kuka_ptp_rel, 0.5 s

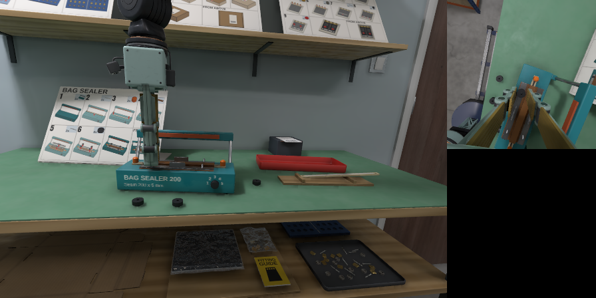R joints 35 35 103 0 41 -39, 649 -435 96, 0 0 -100, 8 -100 0, 31. Torso joints 25. Base. Camera 540 101 237, -14 -96 -23, -99 13 4

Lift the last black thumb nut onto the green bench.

PTP_REL {A1 0.12, A2 -0.12, A3 0.26, A4 0.39, A5 -0.45, A6 42.90}
